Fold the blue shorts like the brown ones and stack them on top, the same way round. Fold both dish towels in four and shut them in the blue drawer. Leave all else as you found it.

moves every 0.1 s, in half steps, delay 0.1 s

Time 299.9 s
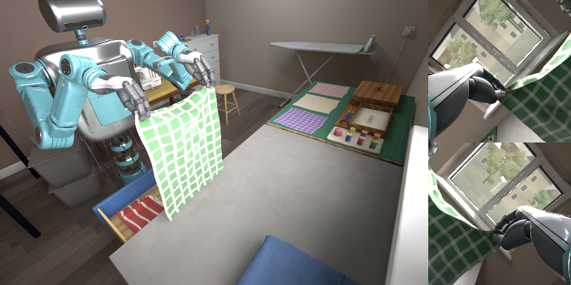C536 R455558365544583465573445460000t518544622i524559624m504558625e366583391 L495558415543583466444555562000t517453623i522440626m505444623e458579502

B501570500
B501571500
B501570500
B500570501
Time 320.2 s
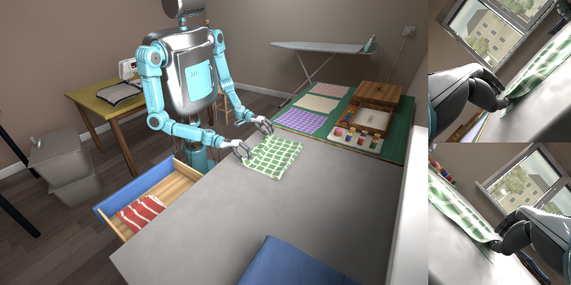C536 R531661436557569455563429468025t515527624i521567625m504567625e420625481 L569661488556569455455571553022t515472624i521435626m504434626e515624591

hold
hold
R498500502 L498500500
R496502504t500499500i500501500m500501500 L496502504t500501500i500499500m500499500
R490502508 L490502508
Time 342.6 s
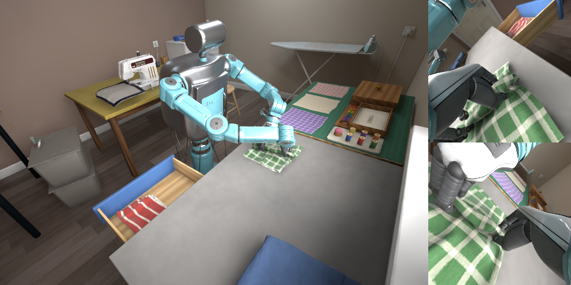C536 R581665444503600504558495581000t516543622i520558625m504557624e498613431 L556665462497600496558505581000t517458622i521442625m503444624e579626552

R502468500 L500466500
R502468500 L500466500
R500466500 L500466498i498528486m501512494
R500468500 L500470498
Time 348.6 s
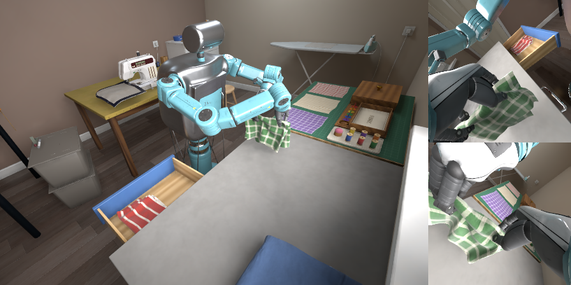C536 R569624451503600504558495581000t516543622i520558625m504557624e490598421 L544624468497600496558505581000t517457623i521442626m503444624e583608548

B454475499
B449472499
B447470500
B446470500
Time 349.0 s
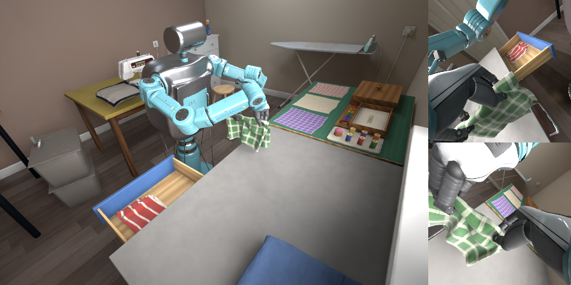C536 R545624454503600504559495581000t516543622i520558625m504557624e468598425 L520623472497600496558505581000t517457623i521442626m503444624e561608552

B448471499
R500500500 B452473499
B459477499
B468482500
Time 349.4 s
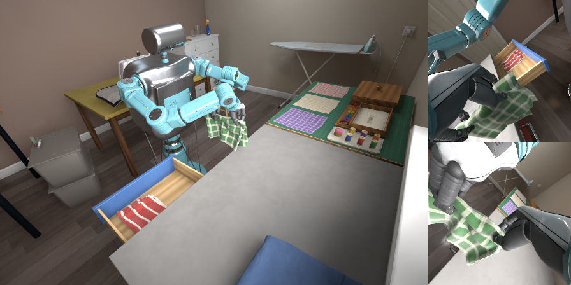C536 R519624458503600504559495581000t516543622i520558625m504557624e442598429 L494623475497600496558505581000t517457623i521442626m503444624e535608555

B478488500
B489494500
B497495500
B499489500
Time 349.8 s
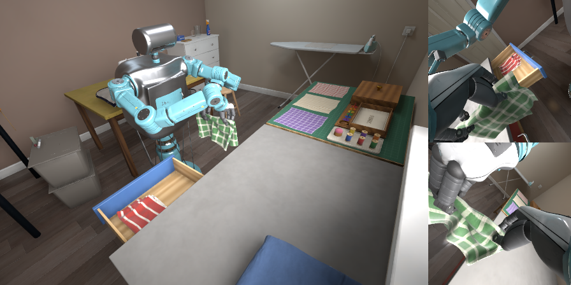C536 R510624459503600504559495581000t516543622i520558625m504557624e430598431 L485623477497600496559505581000t517457623i521442626m503444624e523608557

B498477500
B495465500
B493455500
B492447500
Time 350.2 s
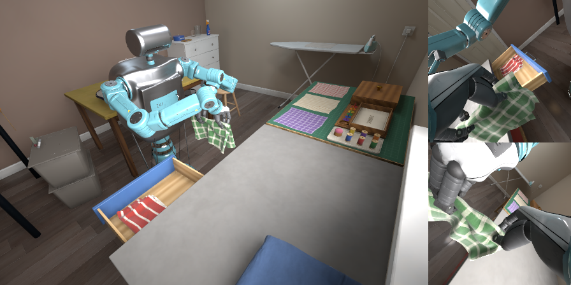C536 R502624451503600504559495581000t516543622i520558625m504557624e424598424 L477623469497600496558505581000t517457623i521442626m503444624e517608551

B492441501
B491437501
B491436500
B491437500
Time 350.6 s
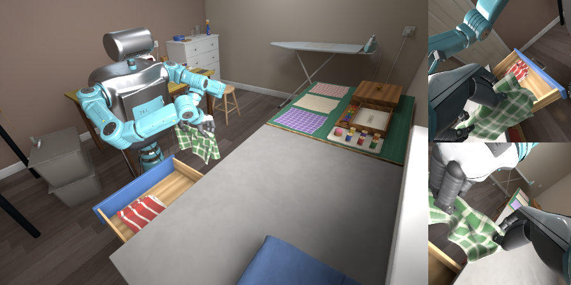C536 R483624433503600504559495581000t516543622i520558625m504557624e405598406 L458624450497600496558505581000t517457623i521442626m503444624e498608533

B492441500
B493446501
B494453501
B495462500
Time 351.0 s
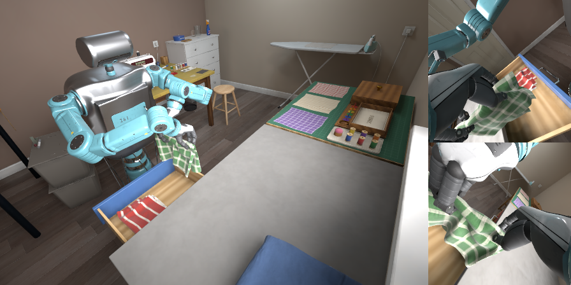C536 R464624415503600504559495581000t516543622i520558625m504557624e386598388 L439623432497600496558505581000t517457623i521442626m503444624e479608515

B496473500
B498484500
hold
hold
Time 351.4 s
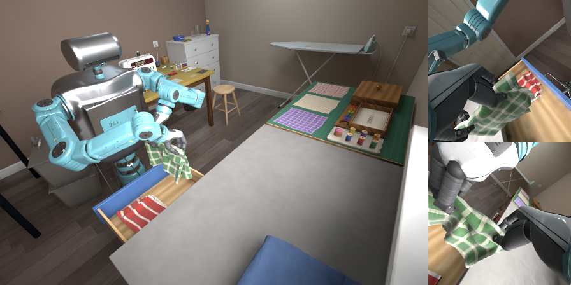C536 R457624407503600504559495581000t516543622i520558625m504557624e377598378 L432623425497600496558505581000t517457623i521442626m503444624e470608506

hold
hold
hold
hold
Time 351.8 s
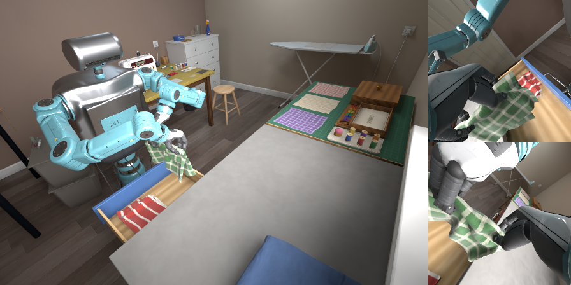C536 R457624408503600504559495581000t516543622i520558625m504557624e377598379 L432623425497600496558505581000t517457623i521442626m503444624e470608506

hold
hold
hold
hold
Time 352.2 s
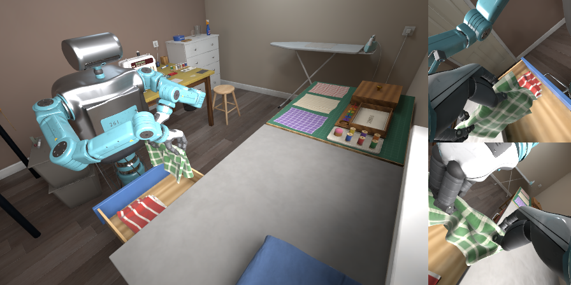C536 R457624408503600504559495581000t516543622i520558625m504557624e377598379 L432623425497600496558505581000t517457623i521442626m503444624e470608506

hold
hold
hold
hold
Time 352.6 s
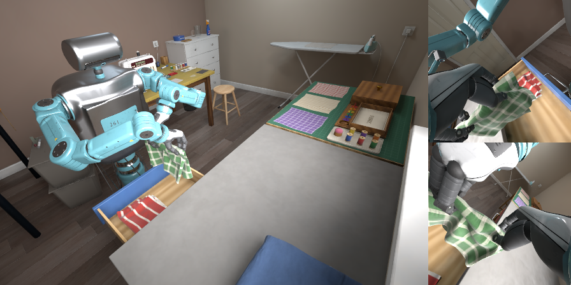C536 R457624408503600504559495581000t516543622i520558625m504557624e377598379 L432623425497600496558505581000t517457623i521442626m503444624e470608506

hold
hold
hold
hold
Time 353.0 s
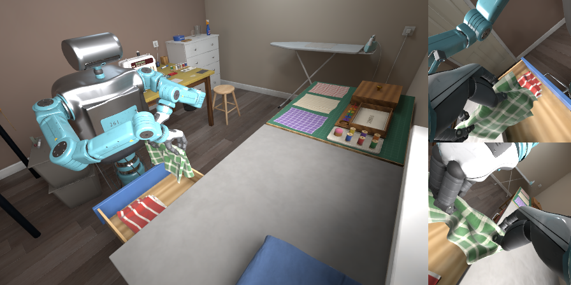C536 R457624408503600504559495581000t516543622i520558625m504557624e377598379 L432623425497600496558505581000t517457623i521442626m503444624e470608506

hold
hold
hold
hold
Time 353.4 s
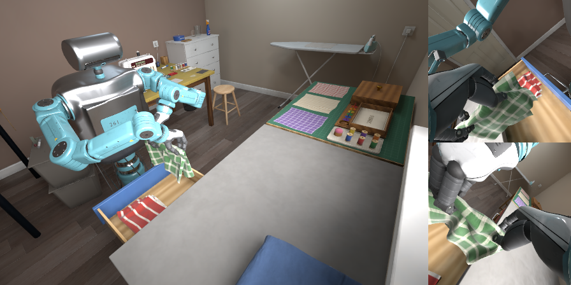C536 R457624408503600504559495581000t516543622i520558625m504557624e377598379 L432623425497600496558505581000t517457623i521442626m503444624e470608506

hold
hold
hold
hold
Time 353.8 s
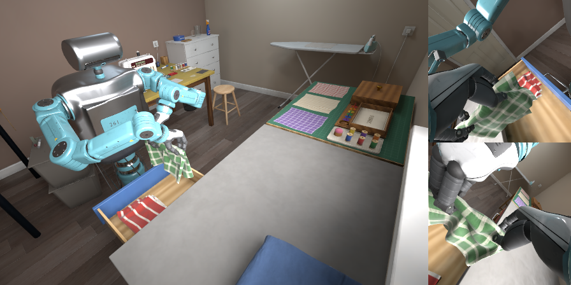C536 R457624408503600504559495581000t516543622i520558625m504557624e377598379 L432623425497600496558505581000t517457623i521442626m503444624e470608506

hold
hold
hold
hold
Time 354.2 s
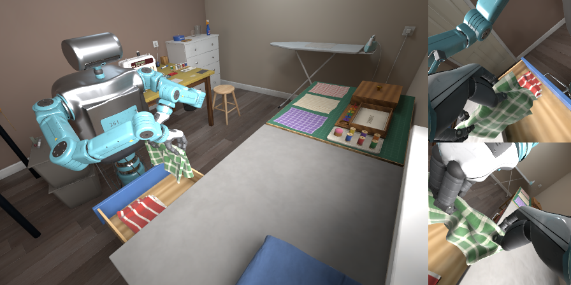C536 R457624408503600504559495581000t516543622i520558625m504557624e377598379 L432623425497600496558505581000t517457623i521442626m503444624e470608506

hold
hold
hold
hold
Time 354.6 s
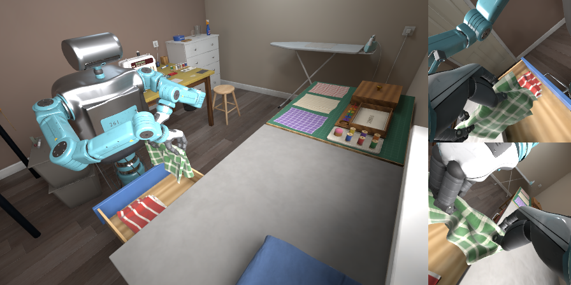C536 R457624408503600504559495581000t516543622i520558625m504557624e377598379 L432623425497600496558505581000t517457623i521442626m503444624e470608506

hold
hold
hold
hold
hold
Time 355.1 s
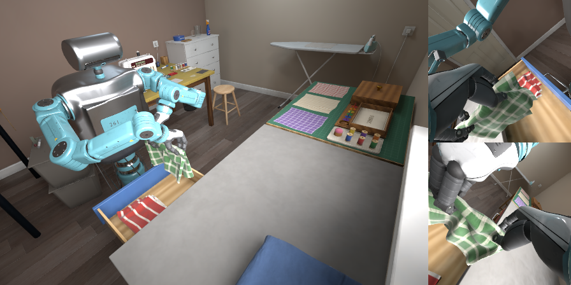C536 R457624408503600504559495581000t516543622i520558625m504557624e377598379 L432623425497600496558505581000t517457623i521442626m503444624e470608506

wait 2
R500502502 L500502502
R498506504502500498500 L498506504502500498500
R496512506504500498500 L496512508506500496500
R494516508506500496500 L496518510508500494500
R494522514506500494500 L494524512510502492500
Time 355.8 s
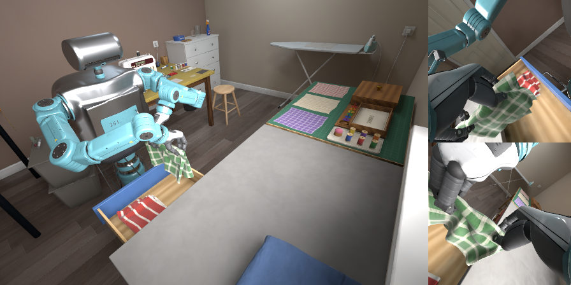C536 R457625408504600506559493581000t516543622i520558625m504557624e376599378 L432625426499600498558503581000t517457623i521442626m503444624e470608506

R494530516508502494500 L494530516512502490500
R494532514510502494500 L494532516514500490500
R494534514510500494500 L494534516516500490500
R496534514508500494500 L494534516514502490500
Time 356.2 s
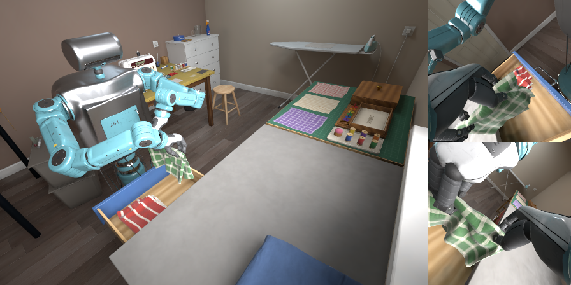C536 R456631411508599511559486580000t516543622i520558625m504557624e372606377 L431631429505600507559492581000t517458623i521442626m503444624e470608505

R498536514508500494500 L496536514514502490500
R498536512510500492500 L498536514514502490500
R498536510512502490500 L500536512514500490500
R498536510512502488500i500474487 L500536512514500488500
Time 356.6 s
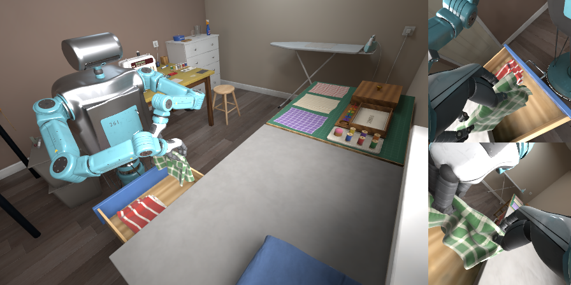C536 R455638415513598518558478579000t516543622i520558625m504557624e369613378 L430638433513598517558479578000t517458623i521442626m503444624e469609503

R498536512512500488500 L500538512514502488500
R500538510512500488500t504532481 L500538510514502490500
R500538508512502488500 L502538510514500490500
R500540508512502488500 L502538508514500490500
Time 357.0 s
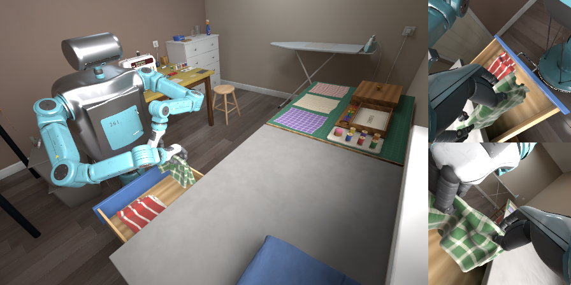C536 R455646417521594526556466576000t516543622i520558625m504557624e365621380 L431646436520594527557466575000t517458623i521443625m502444624e467610501

R500540508512502486500 L502538508514502490500
R504540508512500486500 L504538508514502490500
R504538508512500488500 L504538506512500490500t504464479
R506538508510500488500t504532481 L504538506512500490500
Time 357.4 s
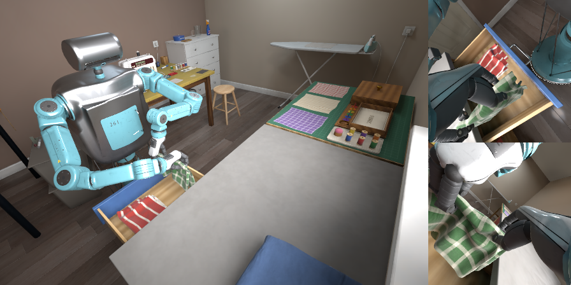C536 R456654419531589534553454572000t516543622i520558625m504557624e361629383 L432654438527589536554454570000t517458623i521443625m502444624e466612498

R504540506510500488500e496524520 L504538506512500490500
R504540504510498488500 L504540506512500490500
R502540504508498488500 L502540502510500490500
R498540500504500490500 L500540500508500494500
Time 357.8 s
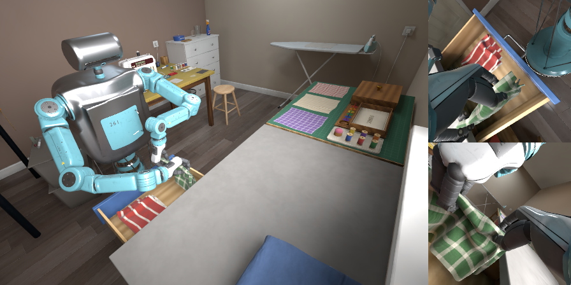C536 R457663421538583541548444568000t516543622i520558625m504557624e360635388 L433663440534583544551444566000t517458623i521443626m502444624e463614496

R496540496500500494500 L496538496
R494538494498500494500 L494538494502500498500i498528486
R494536492 L494538492
R490534490498500496500 L492534488
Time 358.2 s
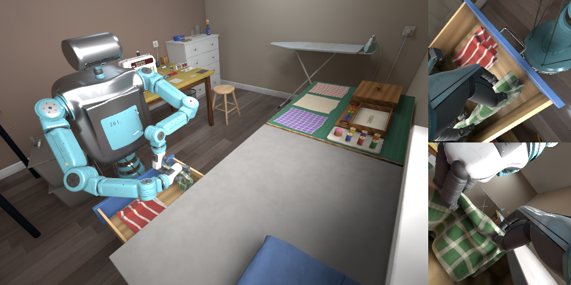C536 R457671420543580542544441567000t516543622i520558625m504557624e359639392 L432671439536580548549440564000t517458623i521443626m502444624e460617494

R490532488498500496500 L490532486m502512494
R490526486498500496500 L488526488
R490520488498500498500 L490520488
R492514492 L494512490
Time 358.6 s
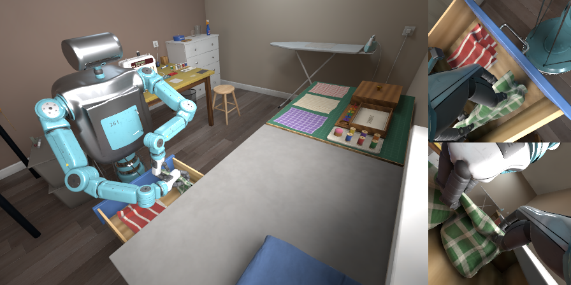C536 R455677418545579541543440568000t516543622i520558625m504557624e358640394 L430678437537580548549440563000t516458623i520443626m503444624e457620491

R494510494 L494508494
hold
hold
L500500500
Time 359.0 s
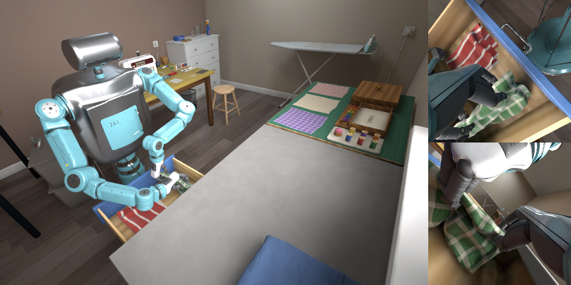C536 R453680416545579541543441568000t516543622i520558625m504557624e357641394 L429680435537580548549440564000t516458623i520443626m503444624e456621490

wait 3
R502498500
hold
R502500500500500498500
R500500500
hold
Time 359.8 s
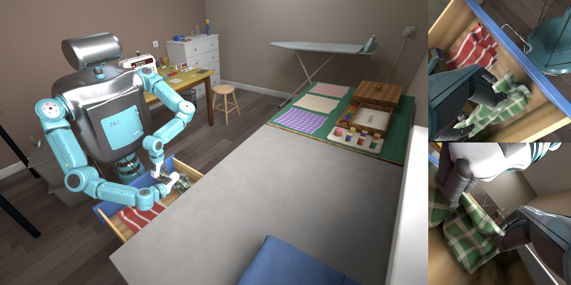C536 R454679416545579541542440568000t516543622i520558625m504557624e358641394 L429680435537580548549440564000t516458623i520443626m503444624e456621490

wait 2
R498500498 L500500498
R496502496 L496502496
R492504490498500500500 L492504490
R490506486 L490506486
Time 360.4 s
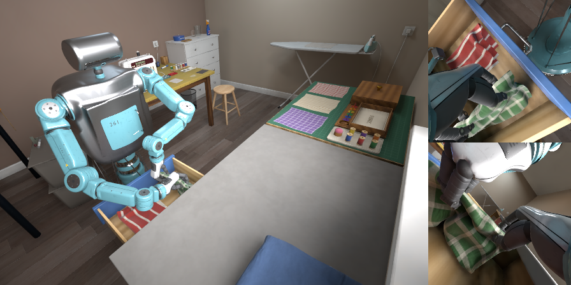C536 R453680416546579541542440568000t516543622i520558625m504557624e357641394 L429680435537580548549440564000t516458623i520443626m503444624e455621490

R486510482498500500500 L486510482
R482512478498500500500 L482512480498502502500
R480514476496500500500 L482514478
R482516476 L482514476498500502500
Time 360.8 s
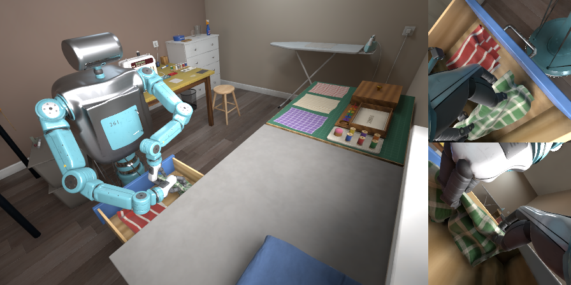C536 R450681412546580540542441569000t516543622i520558625m504557624e355641393 L426682431536580547549440563000t516458623i520443626m503444624e452621486

R482518478496500500500 L482516476498500502500
R482518478496500502500 L484518478496500502500
R482518478496500502500 L482518478496500502500
R484520478496500500500 L482520480496500502500
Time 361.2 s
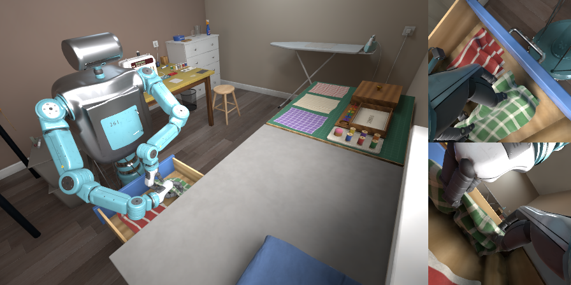C536 R446685407545581537542444571000t516543622i520558625m504557624e353641391 L422685426535582546550442564000t516458623i520443626m503444624e448623483

R484522480496502500500 L484520480496500502500
R484520480496502500500e490498490 L486520480
R486516484496500500500 L486516482498500502500
R490514486496500500500 L490514488498500502500
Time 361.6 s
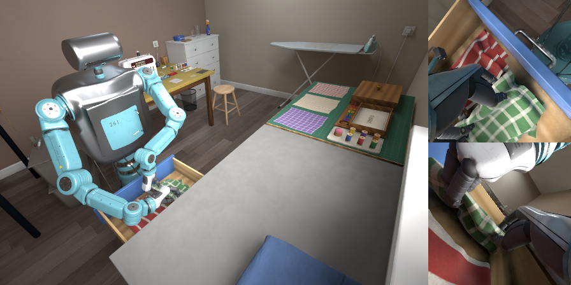C536 R443689403546582535543446572000t516543622i520558625m504557624e351641390 L419689422534583544551444566000t516458623i520443626m503444624e443624480

R494510492 L494510492
R496506496 L496506496498500500500
R498502498
hold
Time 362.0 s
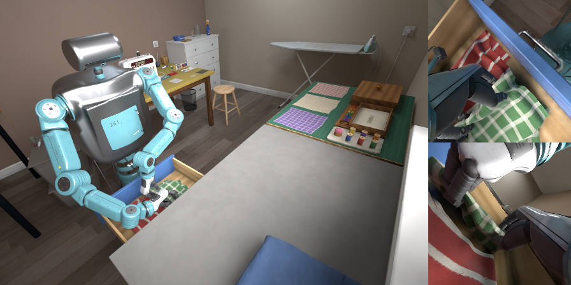C536 R441692401546583533543447573000t516543622i520558625m504557624e351641390 L417692420533584543551445566000t516458623i520443626m503444624e441625478

L500500500
hold
Lm502512494
R502500502t503523488i500480491m500491496 Lt503473486i499522490m502509496e504492498
R502498502t500505498i500493497m500498499 L502498502t500491497i500509497m501502499
R502498504t498489502i499504500m500505500 L504496504t498510501i500496500m501494501
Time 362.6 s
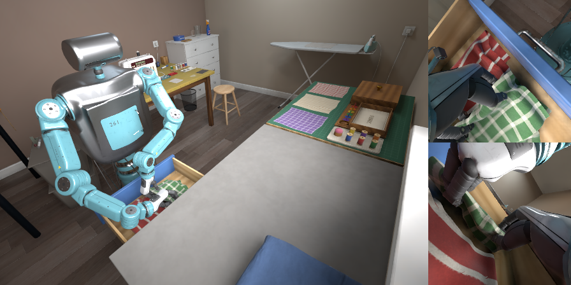C536 R441692401546583533543447573000t517543622i522557625m504557624e351641390 L417692420534584543551445566000t517458623i521443626m504444625e441625478

R504496504i496504501m500503501 L504496506t498507501i499499499m500498500
R504496504t498484503i497510501m500509501 L504496504t498514501i500493499m500493500
R504496504t499493502i499505501m500503501 L504496504t499506501i500497500m500498500
R502498506t500492501i499508500m500507500 L504496504t500508500i500493500m500493500
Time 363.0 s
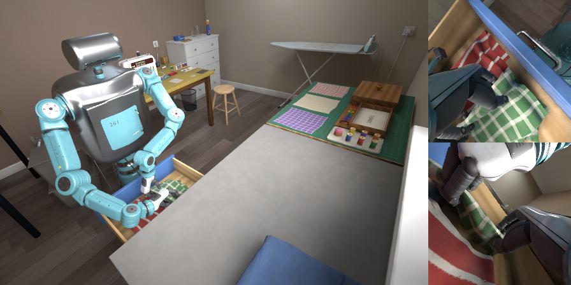C536 R442691401546583533543447573013t515533624i522561625m504561625e351641390 L418691421534584543551445566010t515466624i521441625m504440625e442624479

R502498506t500499500i500501500m500501500 L504496504t500502500i500497501m500498500
R502498504t500495500i500506500m500506500 L504498504t500507500i500493500m500492500
R502496502t500495500m500505500 L502498502t500506500i500493500m500493500
R500494498 L498496498m500494500
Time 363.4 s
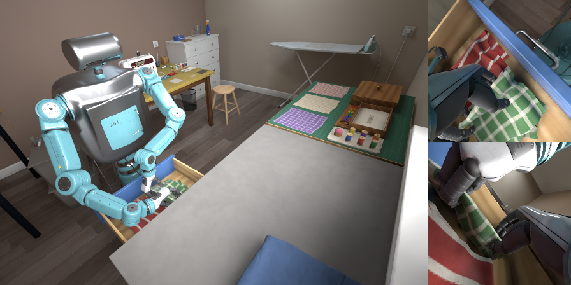C536 R443690402545583533543447573025t515527625i521567626m504567626e351641390 L419690421534584543551445566023t515472624i521434625m504434625e443624480

R496494494 L496492494i500497500
R492492490 L492492490
R488492486 L490492488
R486490482 L486490484
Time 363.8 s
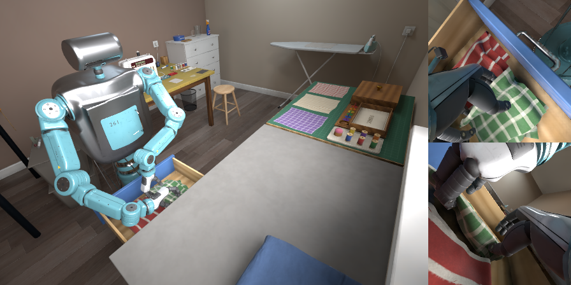C536 R442689401546583533543447573034t515522625i521571626m504571626e350641389 L418689420533584543551445566033t515477624i521429625m504429625e443623479

R484490480 L484490480
R484490480 L482490478
R484492478 L484490478
R484490480 L484490478
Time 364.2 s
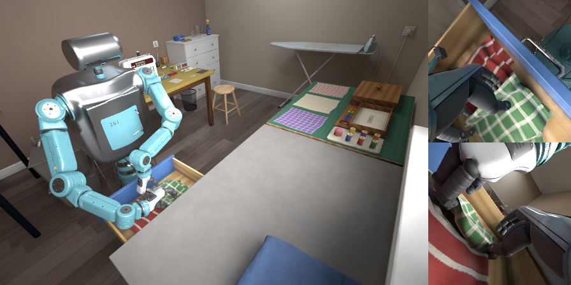C536 R439687397546583533543447573034t515522625i521571626m504571626e347640387 L415687416534584543551445566034t515477624i521429625m504429625e439622475

R484488480 L484488480
R484484480 L484484482
R486480482 L484480482
R488476484 L488474484
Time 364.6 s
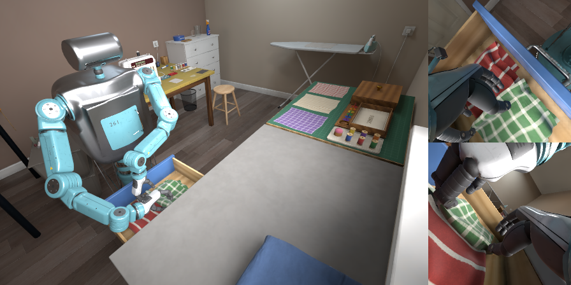C536 R435684393546583533543447573034t515522625i521571626m504571626e344639385 L411684412533584543551445566034t515477624i521429625m504429625e435620471

R490470488 L492470488
R494464492 L494466492
R496464496 L496464494
R498478498 L498476498
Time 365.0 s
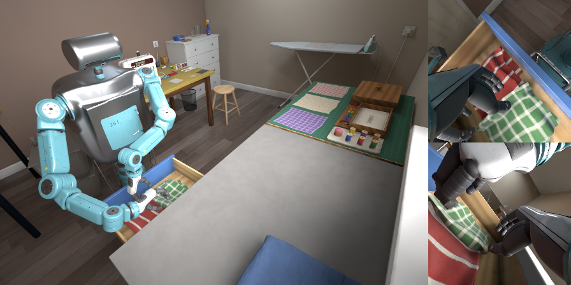C536 R433678390546583533543447573034t515522625i521571626m504571626e341637382 L409678409533584543551445566034t515477624i521429625m504429625e433617469

L500492500
hold
R500498500
R500498500
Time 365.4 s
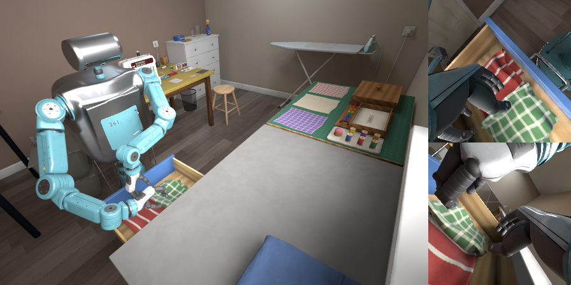C536 R433675390545583533543447573034t515522625i521571626m504571626e340637381 L409675409534584543551445566034t515477624i521429625m504429625e434616468

hold
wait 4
R500496500 L500496500
R500482500e504492514 L500482500e490492506
R500466500e510480526 L502466500e480482510
